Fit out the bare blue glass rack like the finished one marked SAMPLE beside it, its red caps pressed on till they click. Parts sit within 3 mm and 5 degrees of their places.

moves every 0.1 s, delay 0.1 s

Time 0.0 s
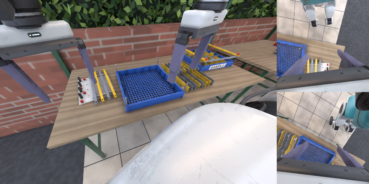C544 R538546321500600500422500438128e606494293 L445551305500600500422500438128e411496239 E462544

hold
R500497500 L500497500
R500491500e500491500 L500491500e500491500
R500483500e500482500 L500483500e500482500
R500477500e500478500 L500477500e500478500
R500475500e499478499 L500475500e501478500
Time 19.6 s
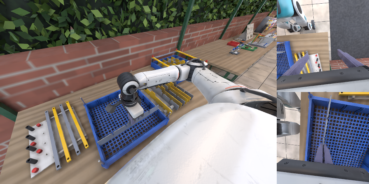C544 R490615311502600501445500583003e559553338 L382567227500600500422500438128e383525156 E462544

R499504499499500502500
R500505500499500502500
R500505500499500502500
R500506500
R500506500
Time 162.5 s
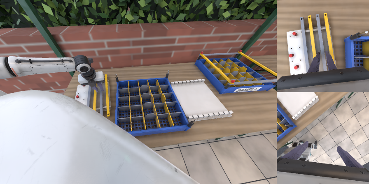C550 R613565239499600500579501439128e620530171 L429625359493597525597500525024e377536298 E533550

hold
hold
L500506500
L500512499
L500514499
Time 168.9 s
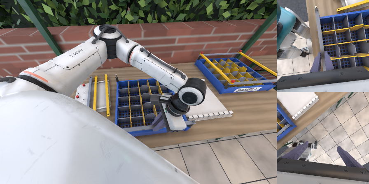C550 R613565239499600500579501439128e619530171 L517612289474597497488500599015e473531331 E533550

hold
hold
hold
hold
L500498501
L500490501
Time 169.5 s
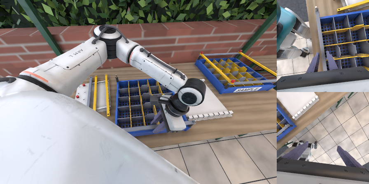C550 R613565239499600500579501439128e620530171 L517612289474597497488500599030e473531331 E533550

L499480502500501500500
L491468510500504499500
L481463521500508499500e471477507
L469474536500512499500e454483510
L459490547499516499500e440494510
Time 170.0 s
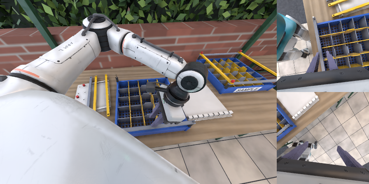C550 R613565239499600500579501439128e619530171 L512600294475597499495500600030e465524333 E533550

L455500551499518499500
L454502551500519499500
L454502551500520498500
L453503550500521498500
L451503548500522499500e438506481
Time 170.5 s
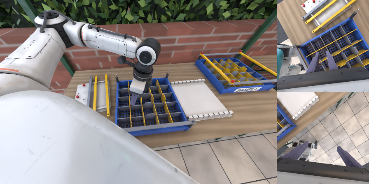C550 R613565239499600500579501439128e619530171 L489597321480598505528501596030e429525335 E533550

L449503545500522499497e440506475
L446503540500523498500e439508467
L441504533500524498495
L438505526499524499500
L437508521499524499500
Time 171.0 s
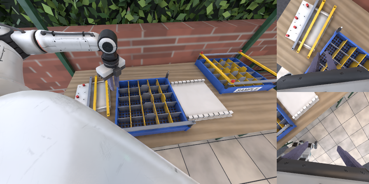C550 R613565239499600500579501439128e620530171 L459599343488599510566500575025e394530319 E533550

L436514516499523499500
L437519511499522499500
L438523509499521500500
L441528507499519500500e484509463
L452537505499515500500
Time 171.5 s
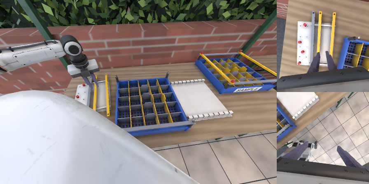C550 R613565239499600500579501439128e620530171 L425607352496599511591500542025e374537292 E533550

L467543503499511500500
L482537502500507501500
L493525501
L499512500
hold
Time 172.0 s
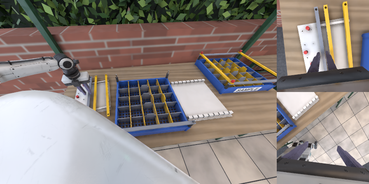C550 R613565239499600500579501439128e620530171 L409627353497599510597500525025e371538286 E533550

L501500500
hold
hold
L501504501
L501509501
L500511501
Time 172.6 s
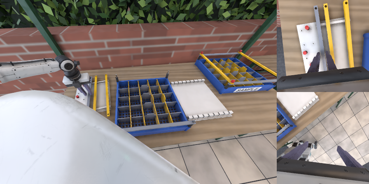C550 R613565239499600500579501439128e620530171 L409628353497599510597500525025e372537287 E533550

L500510500500499500500
L500507500
hold
hold
L500499500500500500475
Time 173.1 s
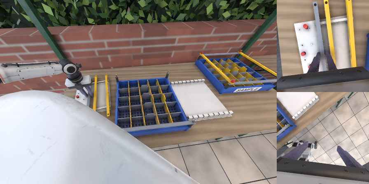C550 R613565239499600500579501439128e620530171 L409632353497599510597500526025e372537289 E533550

hold
hold
hold
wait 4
L500491500
L500480500
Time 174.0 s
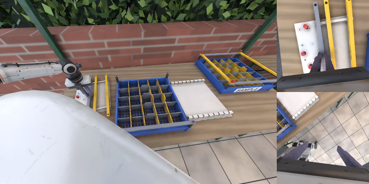C550 R613565239499600500579500439128e620530171 L409632353497599510597500526015e372537289 E533550

L501466500e496504489
L504454501500498500500e497506491
L515448506499491500500
L527449510499484500500
L540458515499477500500
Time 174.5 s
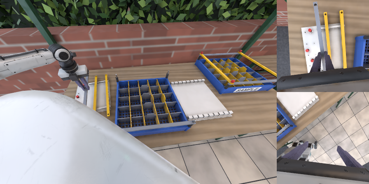C550 R613565239499600500579500439128e620530171 L412612355497599510595500531015e372538286 E533550

L548468518500473500500
L554477519500471500500
L557484519500470500500
L559492519500471500500
L560497520501472499500e547487542
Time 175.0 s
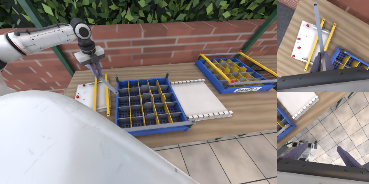C550 R613565239499600500579500439128e620530171 L438596364492599506568501574015e386532311 E533550

L561499519501474499500e550488537
L561499519501476500500e555490533
L561501519500478500500
L561501519500480499500
L561500520501481499500
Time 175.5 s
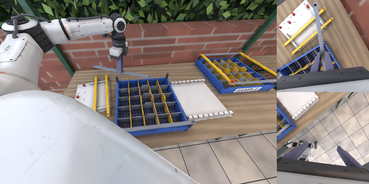C550 R613565239500600500579500439128e620530171 L472595374489599501525501597015e416527331 E533550

L560501519502482500500
L553504517501484500500
L544508514501487499500
L529511510501492499500
L515513506501496500500
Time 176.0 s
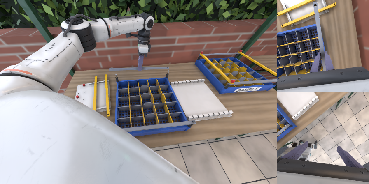C550 R613565239499600500579500439128e619530171 L502597383490599498493501600015e451528336 E533550

L506512504501498500500
L502509502e502502499
L500505501e499498499
L500502500
L500501500
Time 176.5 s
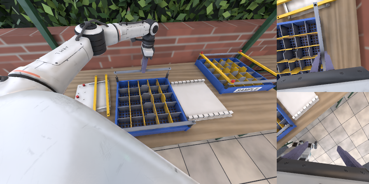C550 R613565239499600500579500439128e620530171 L506602385490599499489500599015e458531336 E533550

hold
hold
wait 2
L499502500
L498504499
L498504499
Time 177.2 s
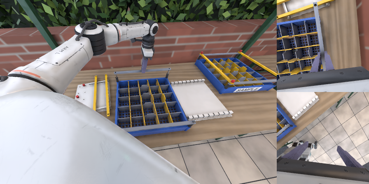C550 R613565239499600500579501439128e620530171 L506603385490599498489500599015e458531336 E533550

L499504500
L500505500
L501508500
L501516500
L501525500
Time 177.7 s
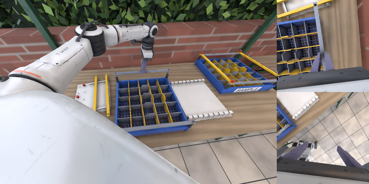C550 R613565239499600500579501439128e620530172 L506605385489599499489500599015e457532336 E533550

L501529500
L501531500
hold
L500532500
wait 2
L501530500
L501528500
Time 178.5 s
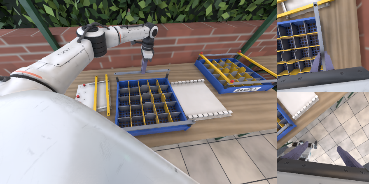C549 R613565239499600501579501439128e620531173 L506605387489599500489499599015e459533337 E533550

L502526500
L502526500498500500500
hold
hold
hold
hold
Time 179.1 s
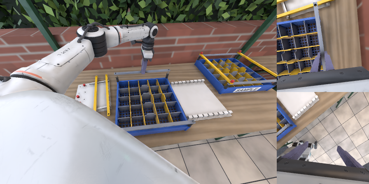C549 R613565239500600501579501439128e620530172 L506605386489599499489500599015e459533337 E533550

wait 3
L503525500
L503523501
hold
L503525500
L501513501
L501502500
L500504500
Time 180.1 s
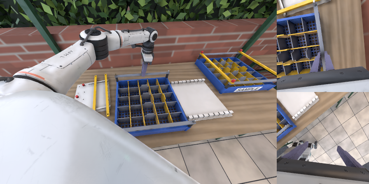C550 R613565239499600500579500439128e620530171 L507611385489599498489501599015e459535335 E533550

L500506500
L500507499
L500509499
L500512499
L500501501500500500500
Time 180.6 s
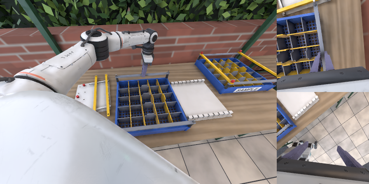C550 R613565239499600500579501439128e620530172 L507612386490599499489500599015e460536336 E533550

R500500502 L500501500499500500500
hold
hold
L500501500
hold
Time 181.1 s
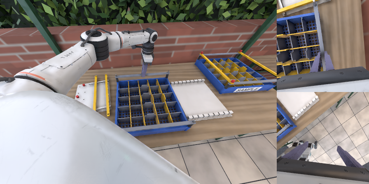C550 R613565239499600500579501439128e620530171 L507612385490599498489501599015e460536335 E533550

L500501500500500500515
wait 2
L499501499499499500500
hold
L500500500500500500500
hold
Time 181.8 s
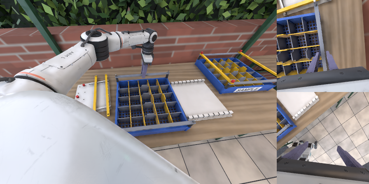C550 R613565239499600500579500439128e620530171 L506612385490599497488501599030e460536335 E533550

L500492500
L499481500500501500500
L490469497500505500500
L478461493500510500497
L460470487500518500500
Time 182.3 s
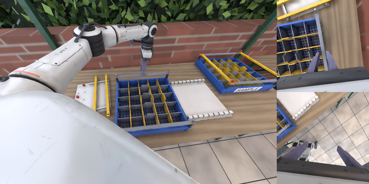C550 R613565239499600500579501439128e619530171 L503602384489599499494501600030e456532336 E533550

L446485482499525500500e431487497
R500500500 L440495480499529500500
L439499478499531500497
L442501478499531500500
L446501480499532501500
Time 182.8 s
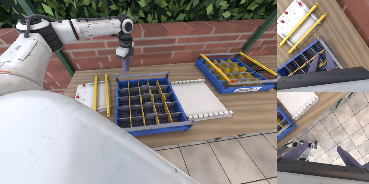C550 R613565239499600500579501439128e620530171 L474595374491599505543500590024e420527333 E533550

L450502482499532501500
L454503483499531500500
L458505484499531500500
L462508484499531501500
L468524487499527501500
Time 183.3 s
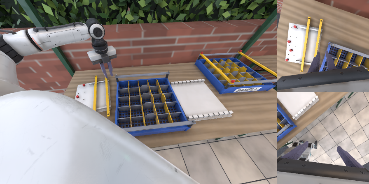C550 R613565239499600500579501439128e620530171 L448597365495599509587500550024e392531317 E533550

L476543490500521500500
L486554494500512500500
L495555498
L500544500
L500529500500500500500
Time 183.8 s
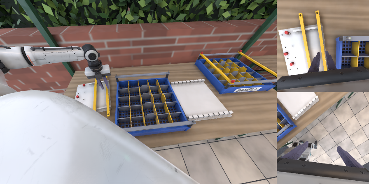C550 R613565239499600500579501439128e620530171 L439622361497600509597500526024e384535309 E533550

L500515499
L500505500
hold
hold
L499505501
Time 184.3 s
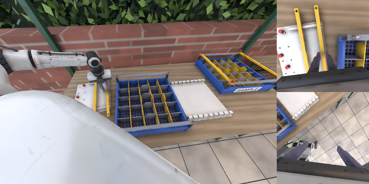C550 R613565239499600500579501439128e620530171 L440627361497599510597500526024e386536310 E533550

L499510502
L499512501
L500511501
L500507500
hold
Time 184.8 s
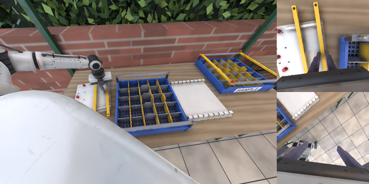C550 R613565239499600500579501439128e620530171 L439633361497600509597500526024e387537311 E533550

hold
L500499500500500500476
hold
hold
hold
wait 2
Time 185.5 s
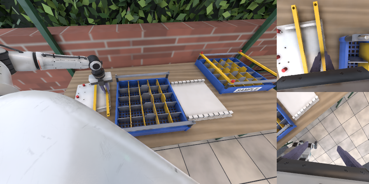C550 R613565239499600500579501439128e620530171 L439632361497600509597500526015e387537311 E533550

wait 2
L500491500
L500480500
L500466500
L501453500500500500500
L501444499
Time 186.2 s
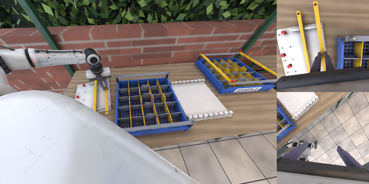C550 R613565239499600500579500439128e620530171 L439621361497599510597500526015e385536309 E533550

L505441495500501500500
L518451483500503500500
L531466470499504501500
L538483460499506501500
Re499500500 L540495455499507500500e511494513
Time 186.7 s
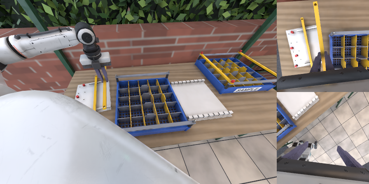C550 R613565239499600500579500439128e620530171 L449596352497599511598500521015e384533308 E533550

L534503456499506499500e511495511
L526507462499505499500e510497510
Re499500500 L516512474e507500507
L509514486499502500500
L504512494
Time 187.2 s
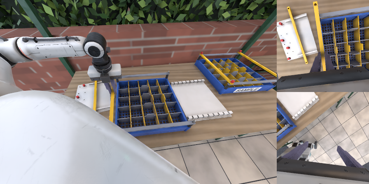C550 R613566239499600500579500439128e620531171 L463599333498599510599500512015e389532314 E533550

L502509497
L501505499
L500503500
hold
hold
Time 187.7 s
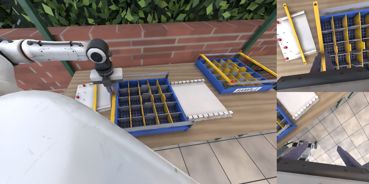C550 R613565239499600500579501439128e620531171 L463603332498599510599500511015e390533315 E533550

L500500500
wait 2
L500502499
L499504498500500499500
L499504498
L499504499
L500505500
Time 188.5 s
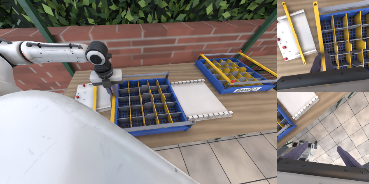C550 R613565239499600500579501439128e620531171 L463605331499600510599499511015e389533314 E533550

L500507501
L500510500
L500511500
L500509500
L500506500
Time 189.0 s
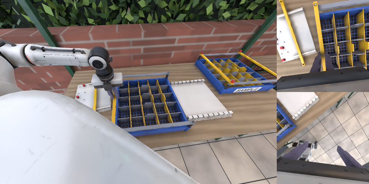C550 R613565239499600500579501439128e620531171 L463609331499600510599499511015e390534314 E533550

hold
hold
hold
L500501500500500500515
hold
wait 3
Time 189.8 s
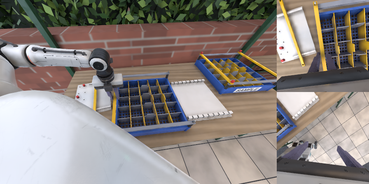C550 R613565239499600500579501439128e620531171 L463611331499600510599500511030e390534315 E533550

hold
L500495500
L500485500
L495474506
L486465516501499501500
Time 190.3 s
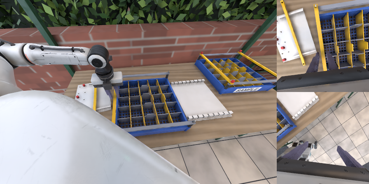C550 R613565239499600500579501439128e620531171 L463606331499599510599499511030e389534314 E533550

L474470529503497501496
L462487540504496501500
L452505543505495501494
L446517537506495501500e478509469
Re500499499 L444526526506495502500e480511464
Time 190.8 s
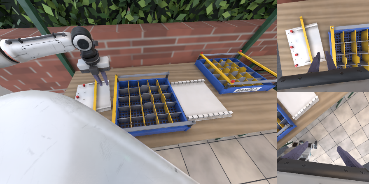C550 R613565239499600500579501439128e620531171 L444598350498599516598500518024e381534304 E533550

L444534515506495502500
L453541508506497502500
L466549503504498502500
L481545502502498501500
L492533501501499500500
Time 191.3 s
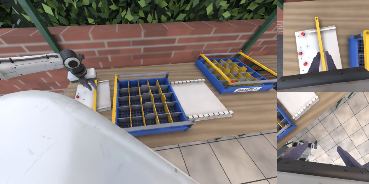C550 R613565239499600500579501439128e620530171 L420620356493597524597501525024e373536289 E533550

L498519499
L500508499
hold
hold
hold
L501505500e501504500
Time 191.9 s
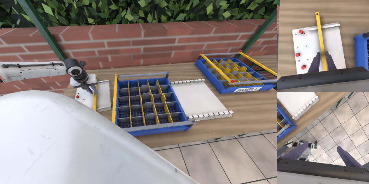C550 R613565239499600500579501439128e619530171 L419627356493597524597500525024e373535290 E533550

L501510501501500500500
L501512502
L500512500
L500507500
hold
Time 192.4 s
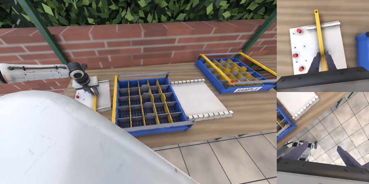C550 R613565239499600500579500439128e619530171 L419632357493597525597500525024e374536292 E533550

hold
L500500499500500500476
hold
L500500500
hold
hold
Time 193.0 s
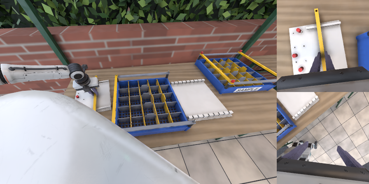C550 R613565239499600500579501439128e619530171 L419632356493597525597500525015e374536292 E533550

hold
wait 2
L500490500
L500479500
L501463500
L505450500
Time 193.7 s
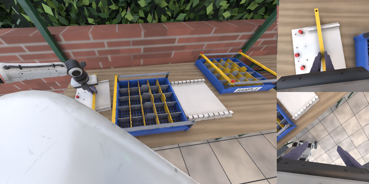C550 R613565239499600500579500439128e620530171 L419626356493597525597500525015e373536290 E533550

L518446501
L533449503500501500500
L549460503500502500500
L559472502499502500500
L564482499500502500500
